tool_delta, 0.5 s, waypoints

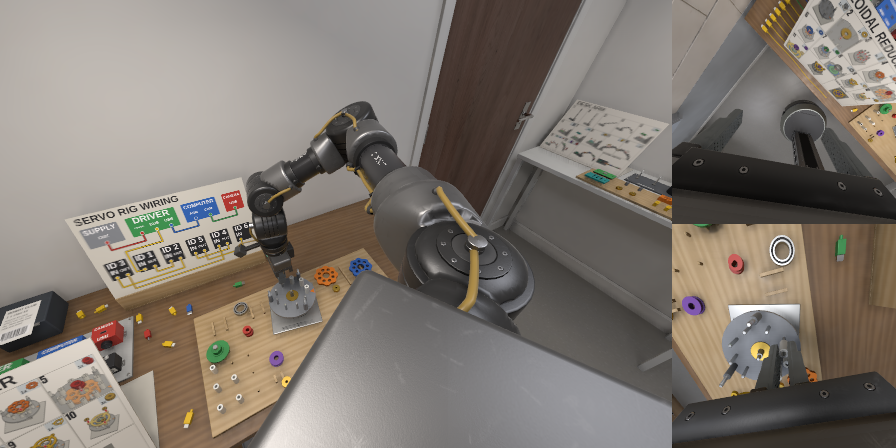R -159 630 473, -1 100 -1, -48 0 88, 12. L -588 309 -159, 0 100 0, 50 0 87, 110. Base. Head -60 42. Camera 754, 0 67 74, 100 0 0

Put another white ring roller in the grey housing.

R500500511500500500496 L500500500 B500500500
